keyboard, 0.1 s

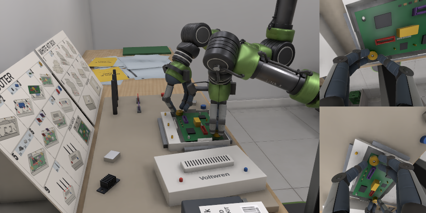R 57 368 897, 2 100 1, 82 -2 58, 24, tips 0 -21 145, 12 21 148, -12 19 146. L 156 370 749, 0 100 -2, 21 2 98, 19, tips 0 19 145, 12 -15 145, -12 -18 146. Base. Camera 435, -1 38 93, 100 1 0

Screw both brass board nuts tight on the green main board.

R> r1 q11 z11 index 0 -5 0 L> q10 z10 index 0 -1 2 middle 0 1 1
